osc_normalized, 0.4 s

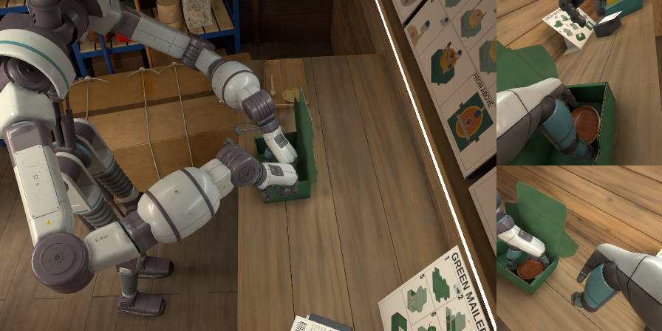R 649 -261 187, -5 16 -99, 95 33 0, 12, tips 21 35 153, 23 81 154, 8 54 93. L 656 -59 38, 0 -1 -100, -76 65 -1, 65, tips 21 0 153, 21 -116 155, 9 -55 79. Base. Camera 694 -1173 1278, -9 68 -73, 100 7 -5

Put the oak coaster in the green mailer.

[0.000, 0.000, 0.000, 0.000, 0.000, 0.000, 0.81, 0.000, 0.000, 0.000, 0.000, 0.000, 0.000, 0.000, 0.000, 0.000, -0.066, 0.166, 0.444, -0.002, 0.002, -0.013, 0.01, 0.000, -0.031, 0.000, 0.000, 0.027, 0.000, 0.000, 0.006, 0.088, 0.000, 0.000, 0.000]
